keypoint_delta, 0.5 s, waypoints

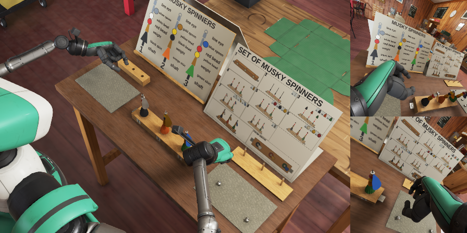R 125 1067 636, -4 100 9, 75 -2 67, 10, tips 17 29 106, 18 65 108, 6 43 74, -10 40 66, -22 39 60. L -189 1003 992, 68 50 -54, -62 0 -78, 14, tips 15 -27 124, 15 -68 126, 6 -43 74, -10 -40 66, -21 -39 60. Base. Camera 1181, 0 80 60, 100 -1 0

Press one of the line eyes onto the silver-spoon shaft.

R528573475515500481504501479t500500500i500499500m500500500r500500500l501501499 L500500500503500504497500497t500500500i500501500m500500500r500500500l500500500 B500500500
